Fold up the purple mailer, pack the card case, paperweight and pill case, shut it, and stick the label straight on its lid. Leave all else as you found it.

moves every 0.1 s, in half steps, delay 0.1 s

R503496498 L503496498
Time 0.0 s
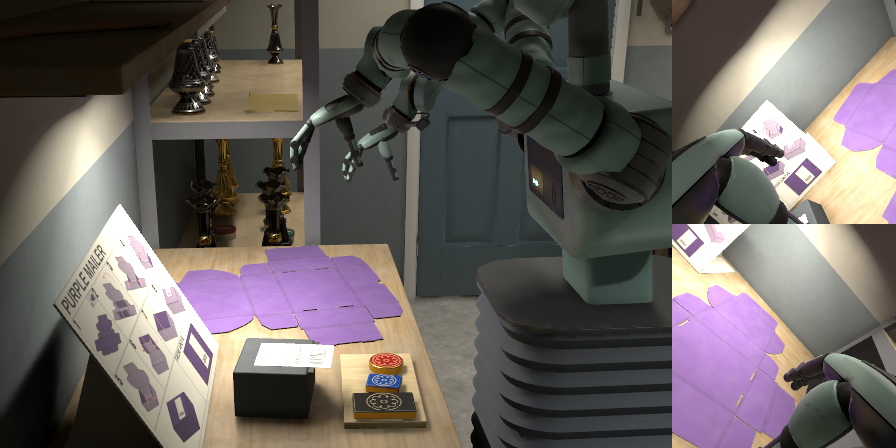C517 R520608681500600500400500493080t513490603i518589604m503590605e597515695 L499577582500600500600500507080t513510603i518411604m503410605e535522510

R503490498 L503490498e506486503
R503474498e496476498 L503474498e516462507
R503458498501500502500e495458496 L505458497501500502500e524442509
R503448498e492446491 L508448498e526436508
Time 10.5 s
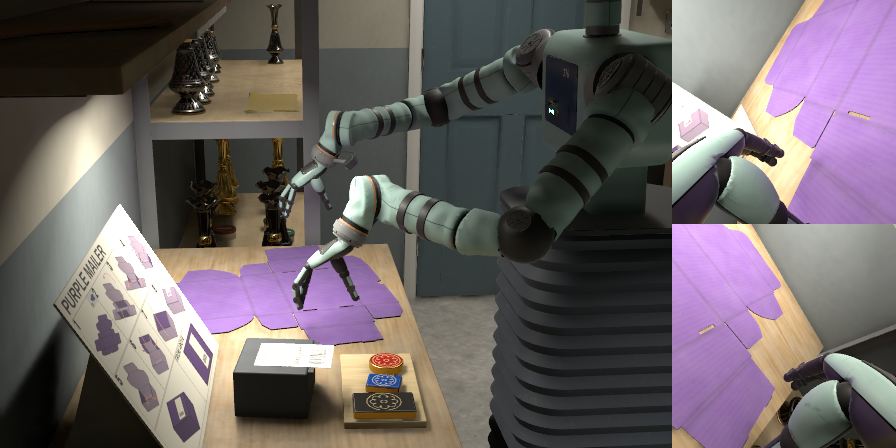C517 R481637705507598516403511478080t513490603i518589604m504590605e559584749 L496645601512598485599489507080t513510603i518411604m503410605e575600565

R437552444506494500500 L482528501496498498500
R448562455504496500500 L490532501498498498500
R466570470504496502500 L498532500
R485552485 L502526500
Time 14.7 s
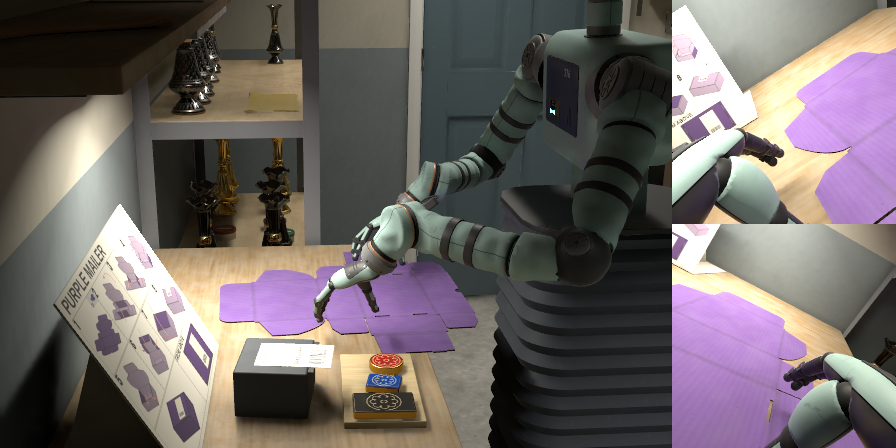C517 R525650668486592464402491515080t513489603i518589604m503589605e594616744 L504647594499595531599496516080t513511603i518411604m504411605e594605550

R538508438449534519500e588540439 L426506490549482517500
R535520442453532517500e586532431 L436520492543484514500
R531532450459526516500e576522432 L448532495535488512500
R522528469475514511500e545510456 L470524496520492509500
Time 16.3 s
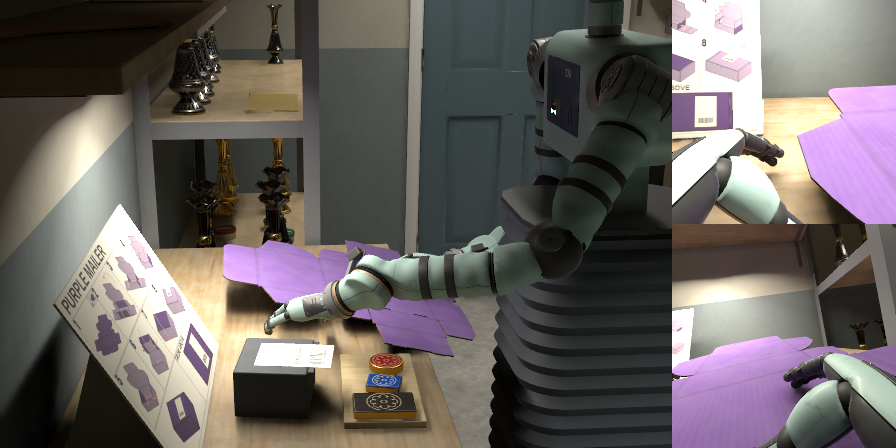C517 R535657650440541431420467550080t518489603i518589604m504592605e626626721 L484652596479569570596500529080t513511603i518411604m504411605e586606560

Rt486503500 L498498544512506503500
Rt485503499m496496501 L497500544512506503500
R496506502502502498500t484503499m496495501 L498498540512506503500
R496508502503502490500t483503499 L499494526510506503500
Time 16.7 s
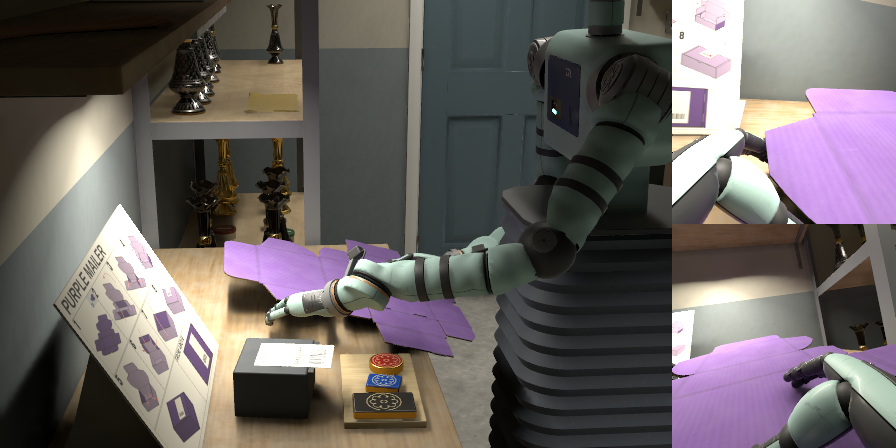C517 R535657650440541431420467550080t517489603i518589604m504592604e626626720 L484652605480561576597500525080t513511603i518411604m504411605e584608565

R494510502505502478500t483504499m496495502e511500489 L499490514508508502500
R492508502506500472500t482504499m496494502 L500490508506508500500
R492508504506500470500m495493502 L498488508506506500500
R492508504506500468500t482503498 L496488508506506500500t503500500
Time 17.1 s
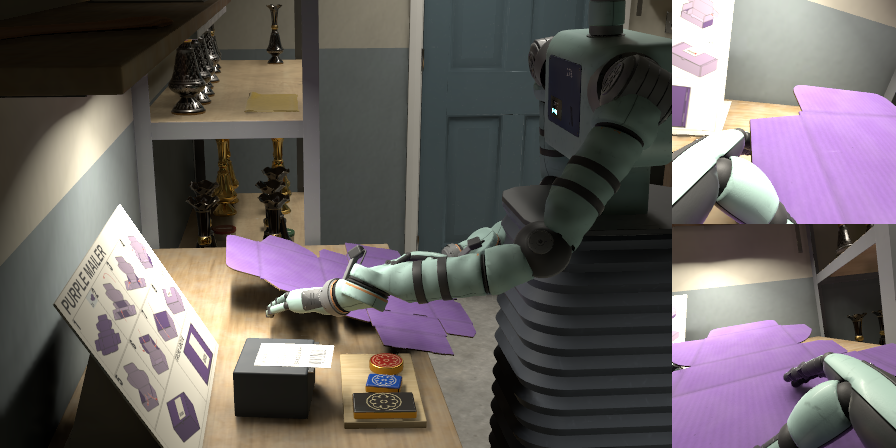C517 R535656650447551433416479550080t514490603i518589604m505592604e629626718 L484650608484556581598500519080t510511603i518411604m504411605e583608567

R494510502506498468500m494492502 L497486510506510500500
Rm493492502 L507476518508524500500t505500500
R498514502503496490500t489503498m493491502 L518464527508536500500
Rt491503499 L532470530508538498500t507502500
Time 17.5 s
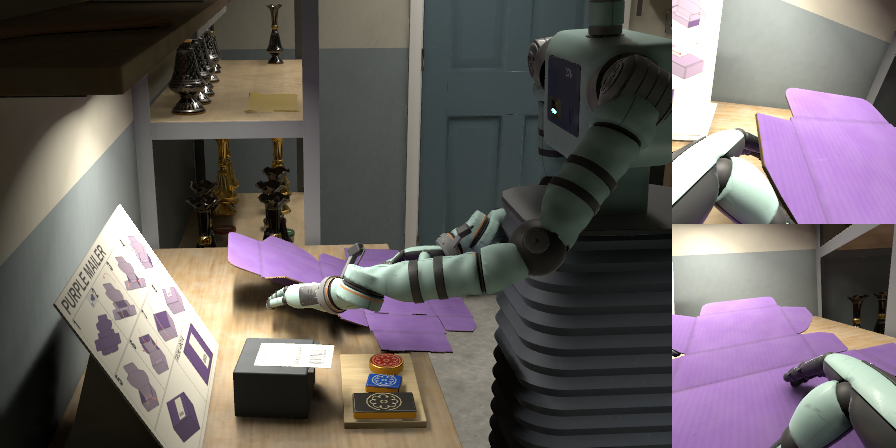C517 R534656650455560434414490550080t508490603i518589604m506592604e627626718 L485647610492552585600501509080t509509603i518411604m504411605e582607568

R500514502500498496500t491503499m492491503 L542486530508536496500
R502514502496498500500t491503499m492490502 L548502533510534497500t510504499
R502514500494498502500t491504500 L552512535508532496500t509507498
R502516500494498506500t491505500m495492501 L558514531504520496500t506507498
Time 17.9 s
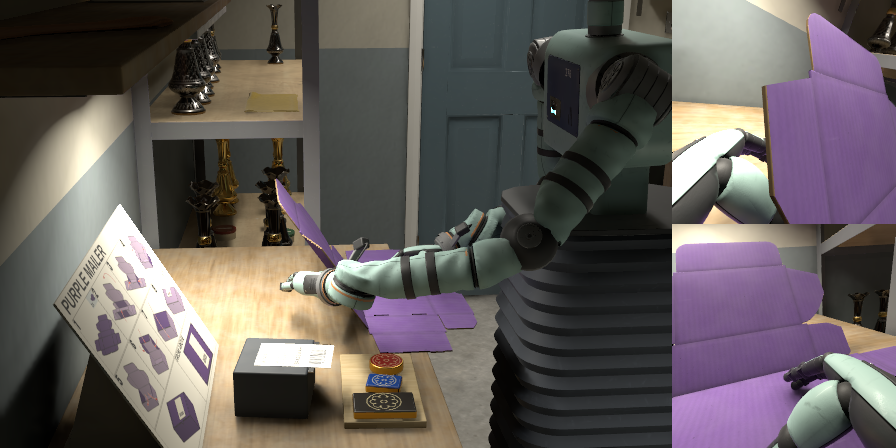C517 R534656651456560433414492550080t511488602i518589604m502590606e627626719 L493643616516546587598501482080t513506604i518411604m504411605e579606569

R500516500492500506500 L561514525500504500500t501502499
R500514500492500506500t491506500 L563518516486484503500t497497501
R500514498494500504500 L562522508476468505500t496496501
R500514498496500502500t489507500m496492501 L558526505482470505500t496498500
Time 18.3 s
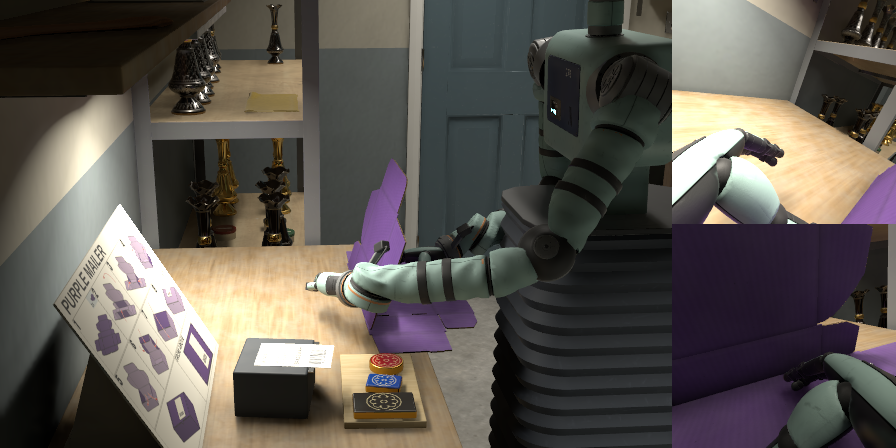C517 R534656651454552429414491550080t512487602i518589604m503589605e629626719 L507647620518551584598499480080t521512602i518411604m504411605e594612562

Rt490507500 L546532505490480505500t496500500e561518481
Rt491507500 L526526503t495501500
Rt492507501 Lt491504499
R498512498t494507501 L508512506498498500500t489507498
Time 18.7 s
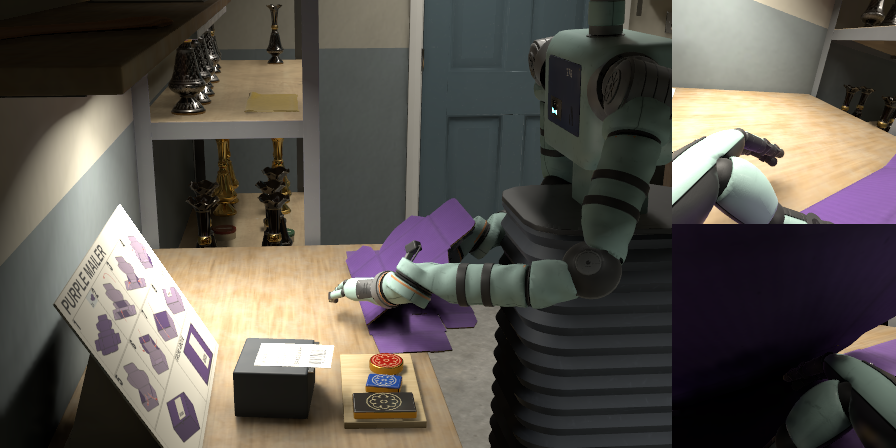C517 R534656651453551427414492550080t512488602i518589604m503590605e629626719 L514651620507556582600500492080t526504604i518411604m504411605e602614559

Rt496507501 Lt487509497
Rt496507501
Rt498507501 Lt487511497
Rt500507501m496490502 L506510504498500504500t488512496
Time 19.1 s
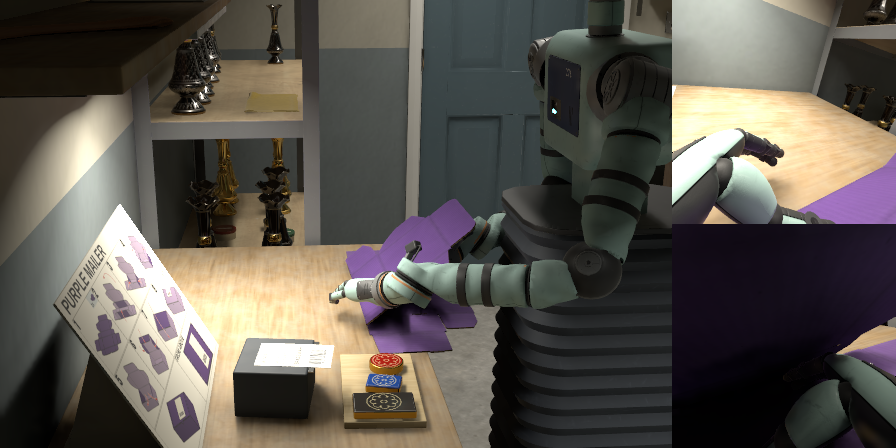C517 R534657651453551428414491550080t514489603i518589604m503590605e630626718 L514650620507556582600498492080t524504603i518411604m504411605e602614559

Rt496507501 Lt491513496
Rt500504501 L506510504
R498510498500500496500t496503500 Lt491509496
Rt499501499m495493501 Lt493509496
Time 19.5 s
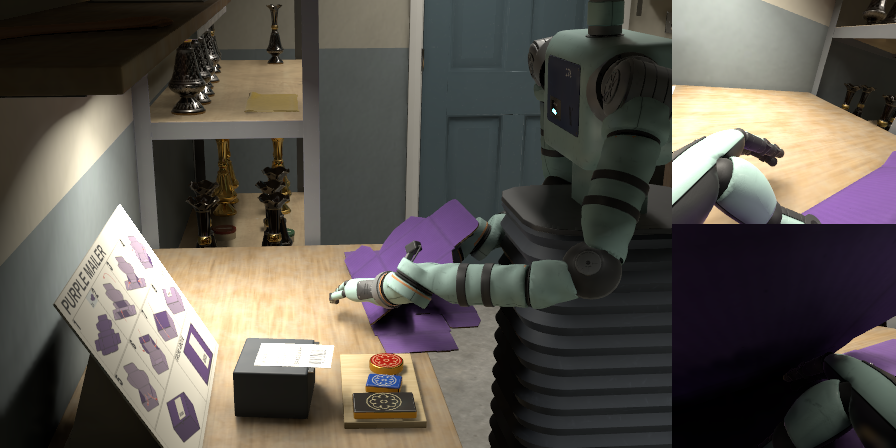C517 R534657651452551428414490550080t516494604i518589604m504587606e630626718 L514651621507556582600499492080t523509602i518411604m504411605e602614559

Rt494500499m494494501 Lt491509496
Rt498500499m494495501 Lt493509496
Rt495501500 Lt493508497
Rt499501500m494497501 Lt493508497
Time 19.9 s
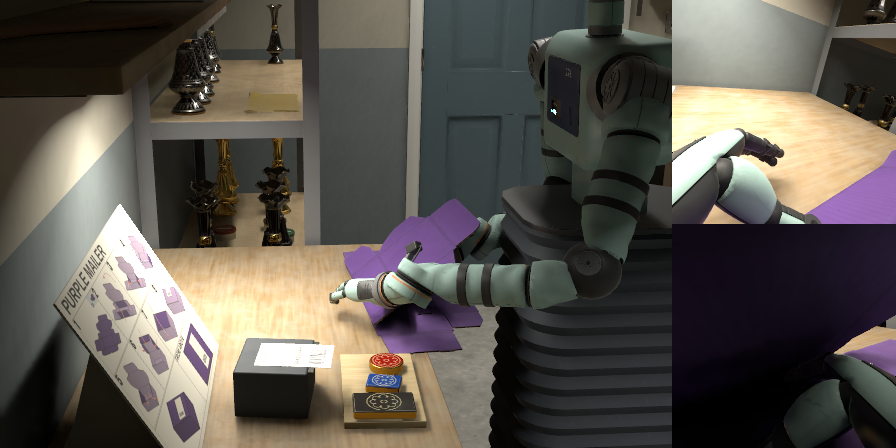C517 R534657651452551429414490550080t516493603i518589604m504587606e630626718 L514651621507557582600499492080t523511601i518411604m504411605e602614559

Rt495502500 Lt491508497
Rt495501500m493498501
Rt496501500 Lt493509497
Rt494502500m493499501 Lt491508497
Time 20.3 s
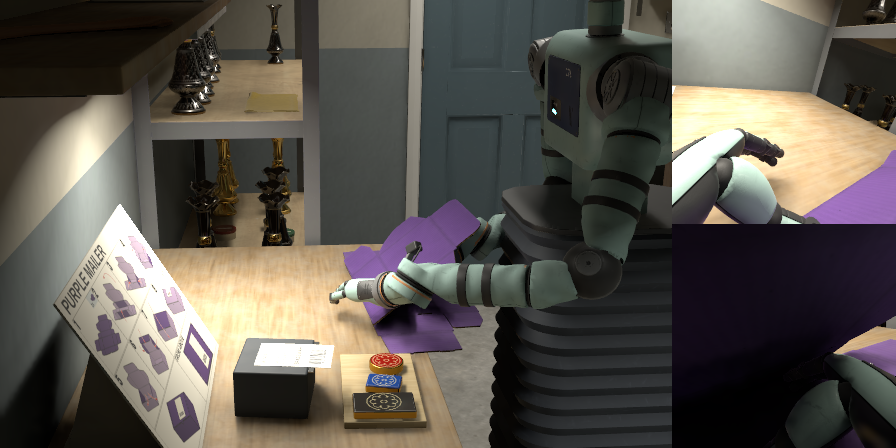C517 R534657651452551428414490550080t515494603i518589604m504587606e630626718 L514651621507557582600499492080t523511601i518411604m504411605e602614559

Rt495501500 Lt493509497
Rm493500500 Lt491508497
Lt493508497
Lt491508497
Rm492501500
hold
Rm492501500
Rm492502500
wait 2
Rm492503500
hold
Rt495501500
Rm492504500
hold
